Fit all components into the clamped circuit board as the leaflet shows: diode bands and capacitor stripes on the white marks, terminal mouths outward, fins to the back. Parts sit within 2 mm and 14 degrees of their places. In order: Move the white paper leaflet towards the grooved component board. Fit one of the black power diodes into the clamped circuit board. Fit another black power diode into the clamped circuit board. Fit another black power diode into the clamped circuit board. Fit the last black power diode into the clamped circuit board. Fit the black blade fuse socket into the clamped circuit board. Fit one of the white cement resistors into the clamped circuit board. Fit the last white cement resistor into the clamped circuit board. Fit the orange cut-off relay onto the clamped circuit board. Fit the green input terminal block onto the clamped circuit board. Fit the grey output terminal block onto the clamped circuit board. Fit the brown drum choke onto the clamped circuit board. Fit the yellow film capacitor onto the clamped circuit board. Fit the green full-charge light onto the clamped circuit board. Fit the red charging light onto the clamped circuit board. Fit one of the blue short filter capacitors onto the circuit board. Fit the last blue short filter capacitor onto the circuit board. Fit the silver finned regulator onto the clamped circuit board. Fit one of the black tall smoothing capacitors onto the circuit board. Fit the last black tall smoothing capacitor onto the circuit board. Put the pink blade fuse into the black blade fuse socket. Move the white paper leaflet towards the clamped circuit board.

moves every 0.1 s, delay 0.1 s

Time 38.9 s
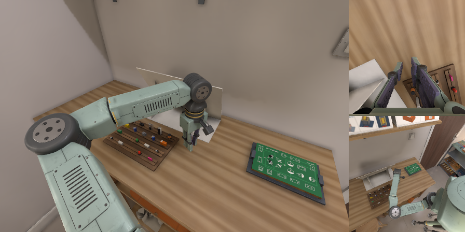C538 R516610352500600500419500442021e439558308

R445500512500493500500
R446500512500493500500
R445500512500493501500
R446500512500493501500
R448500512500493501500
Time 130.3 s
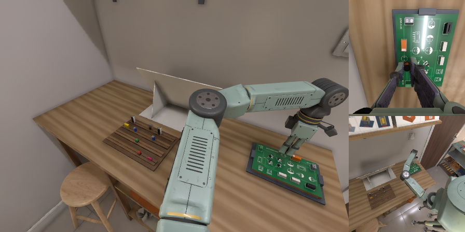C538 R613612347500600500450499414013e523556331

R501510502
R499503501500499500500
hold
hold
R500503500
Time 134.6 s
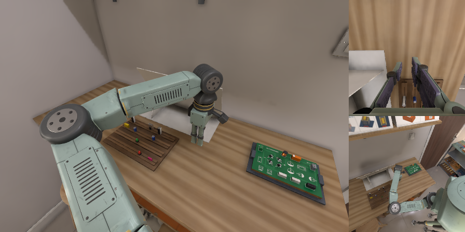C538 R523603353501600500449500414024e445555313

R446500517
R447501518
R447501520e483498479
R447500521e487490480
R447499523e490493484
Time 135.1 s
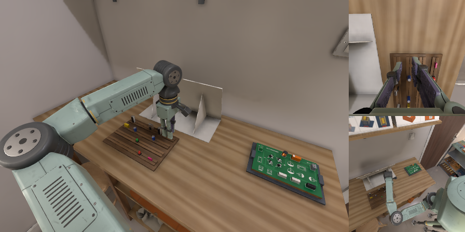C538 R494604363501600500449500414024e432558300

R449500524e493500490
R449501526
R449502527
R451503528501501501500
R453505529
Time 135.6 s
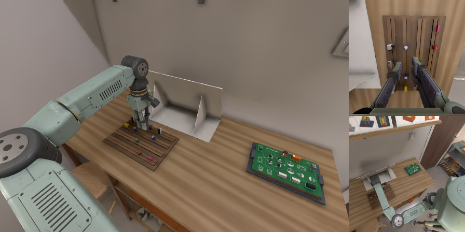C538 R467604376501600499449500414024e429557295

R453508530
R456513529
R462518526
R473521520
R486520512
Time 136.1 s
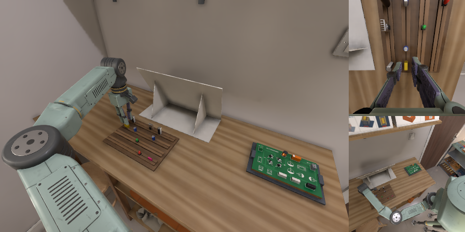C538 R444610390501600499448500415024e432561301

R496514505
R500506502
hold
hold
hold
hold
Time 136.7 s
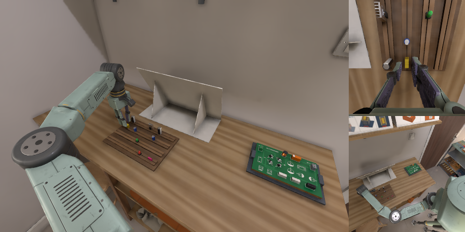C538 R442615392500600500448500415024e433564303

R500506500
R500512500
R500513500
R501510500
R500506500
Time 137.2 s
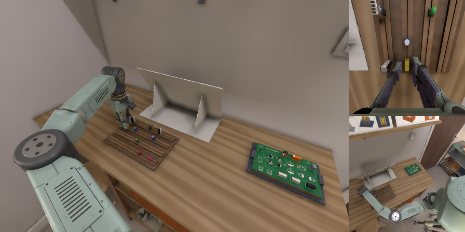C538 R442619392500600500448500415024e433566302

R500504500
hold
hold
R500500500500500500476
hold
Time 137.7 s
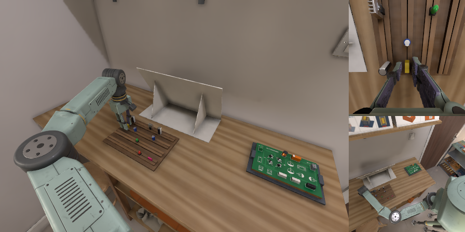C538 R442620392500600500448500415024e433567302

hold
hold
hold
hold
hold
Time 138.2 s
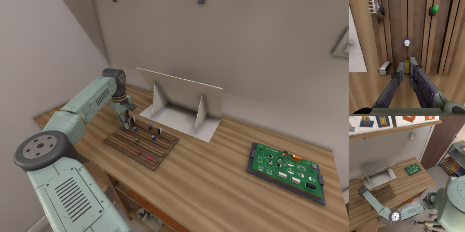C538 R442620392500600500448500415009e433567302

hold
hold
hold
R500490500
R502480499500501500500
R511473492500504500500
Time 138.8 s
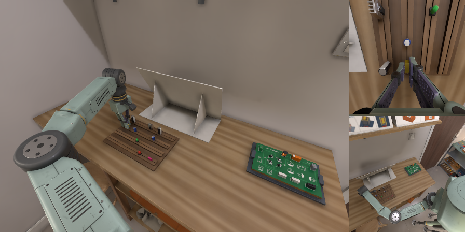C538 R442620392500600500448500415009e433566302

R523473485500508500500
R535480478500511500500
R543489474499514500500
R546497472499515500500
R547499473499516499500
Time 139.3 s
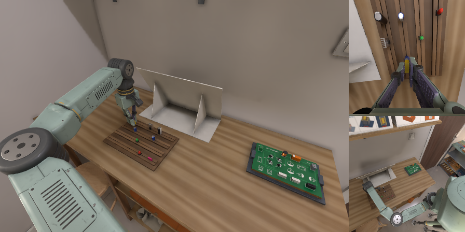C538 R456608384499600501435500424009e430560298

R548500474499516499500
R550500475499516499500
R550501476499515500500
R550500477499516500500
R551500477499516499500
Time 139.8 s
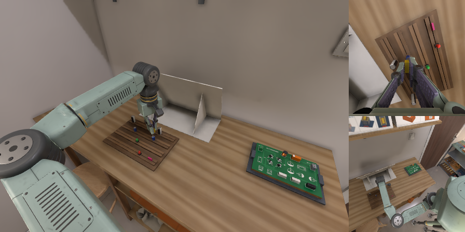C538 R478608372499600501418500442009e429559297

R551500478499516499500
R551501480499516499500
R551500481500516500500
R552500481500516500500
R552500482500516499500
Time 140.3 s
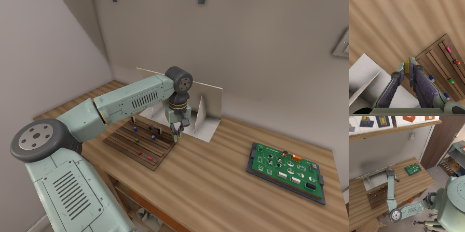C538 R508608359499600500404500471009e436558305

R552500484500516499500
R553500485500516499500
R552500486499515500500
R554500486499516500500
R553500488500516499500
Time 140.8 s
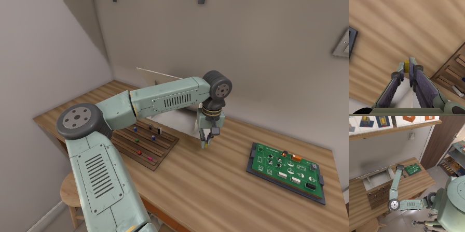C538 R532608351500600500400500497009e452557318

R552500489501515499500
R552501490500515499500
R554502491500516500500
R555504492500516500500
R552506493501515499500
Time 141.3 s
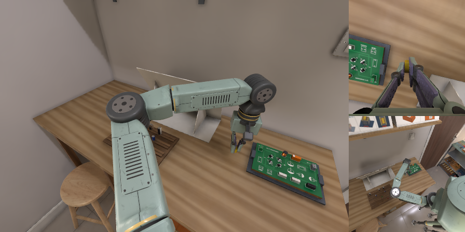C538 R564608345499600499404500529009e475557330

R547509494500513499500
R541512496500511499500
R528513498501508499500
R514513499501504499500
R504508500
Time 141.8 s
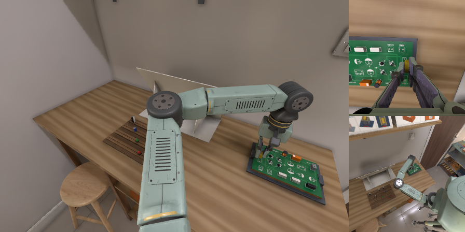C538 R586613342499600500413500549009e496559334

hold
hold
hold
R500502500
R500504500
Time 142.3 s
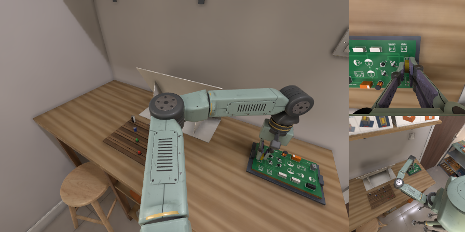C538 R587615342500600500413500550009e497560335

R500506500
R500505500
hold
hold
R500500500
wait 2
R500501500
R500503500
